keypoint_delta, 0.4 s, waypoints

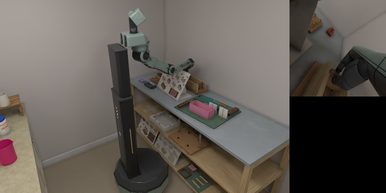R 426 967 2304, 21 96 19, -40 -9 91, 0, tips 20 43 149, 22 68 150, 8 55 76, -14 51 67. Base. Camera 1080, -2 47 88, 100 5 0

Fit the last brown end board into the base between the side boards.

R499513500502500497499499505t503516495i503484495m500500500r500500500 B500500500
